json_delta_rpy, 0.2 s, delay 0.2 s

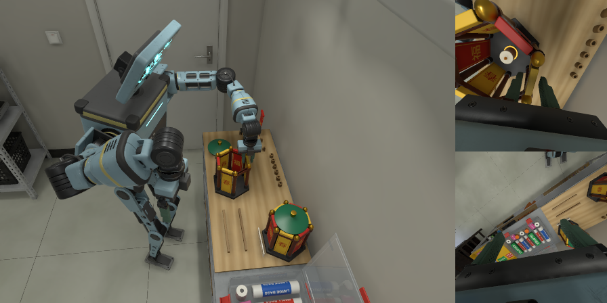R 379 -453 592, 0 0 -100, 0 100 0, 110. L 507 116 199, 1 -1 -100, 94 35 0, 32. Base. Camera 605 -877 1273, -14 68 -72, 97 24 4

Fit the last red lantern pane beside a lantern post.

{"left": {"position": {"x": 0.9, "y": 6.9, "z": 21.3}}}
